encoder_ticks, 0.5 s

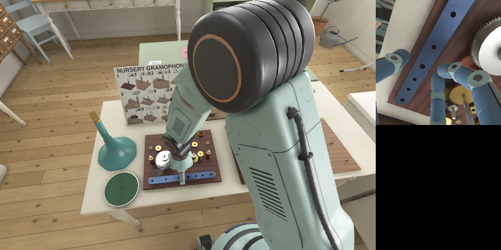R joints -30 31 128 -13 16 43, 317 187 73, 1 -1 -100, 100 -3 1, 26, tips 0 -48 147, 7 3 146, -7 3 146. Torso joints 304. Base. Head -8 54. Camera 42 200 759, 58 -8 -81, -14 -99 0
1711,2398,3509,1904,2230,2541,26,0,-48,147,7,3,146,-7,3,146,304,0,0,2048,1956,2663

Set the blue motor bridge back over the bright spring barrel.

1715,2475,3494,1836,2170,2606,25,0,-48,147,6,3,145,-5,3,145,304,0,0,2048,1954,2662
